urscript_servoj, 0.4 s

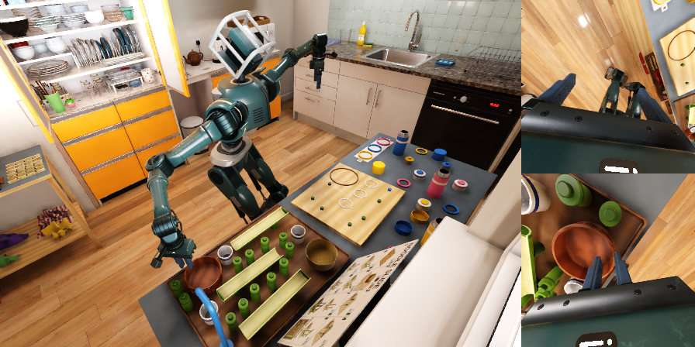R joints 116 130 -111 82 -103 86 -148, 103 -698 89, 7 2 -100, -97 -23 -7, 22. L joints 147 80 -111 119 -63 115 -116, 302 359 388, 1 0 -100, 34 -94 1, 110. Torso joints 367. Base. Camera 596 -1062 896, -34 71 -62, 92 39 -6
servoj([2.0330, 2.2672, -1.9315, 1.4319, -1.7935, 1.5015, -2.5876]) # right
rq_move(204) # right
servoj([2.5729, 1.3952, -1.9456, 2.0821, -1.1008, 2.0075, -2.0317]) # left
rq_move(0) # left
set_torso([0.367])
set_base([0.000, 0.000, 0.0000])

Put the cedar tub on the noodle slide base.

servoj([2.0366, 2.2671, -1.9538, 1.4153, -1.7935, 1.4788, -2.5895]) # right
